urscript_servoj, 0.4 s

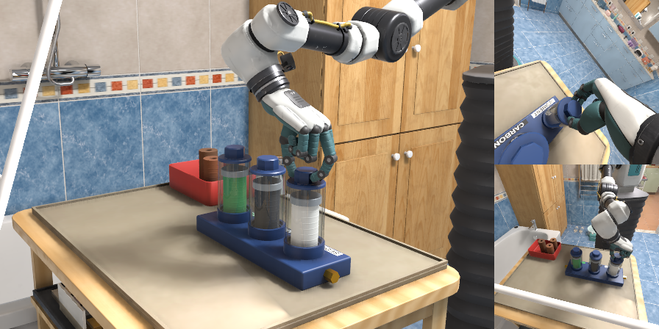R joints 60 16 39 46 -104 -93, 581 -292 988, 0 0 -100, 3 100 0, 29, tips 15 24 124, 24 68 125, 6 67 124, -10 40 64, -21 39 58. Torso joints 447. Base. Camera 1429 112 1244, -83 -50 -25, -52 85 0
servoj([1.0386, 0.2813, 0.6789, 0.7973, -1.8117, -1.6312])
rq_move(177)
set_thumb([0.015, 0.024, 0.124])
set_index([0.024, 0.068, 0.125])
set_middle([0.006, 0.067, 0.124])
set_ring([-0.010, 0.040, 0.064])
set_little([-0.021, 0.039, 0.058])
set_torso([0.447])
set_base([0.000, 0.000, 0.0000])

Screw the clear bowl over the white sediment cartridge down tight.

servoj([0.9218, 0.2989, 0.8984, 0.8425, -1.7872, -1.4262])
rq_move(219)
set_thumb([0.023, 0.076, 0.095])
set_index([0.020, 0.039, 0.113])
set_middle([0.005, 0.042, 0.112])
set_ring([-0.010, 0.040, 0.059])
set_little([-0.020, 0.040, 0.055])
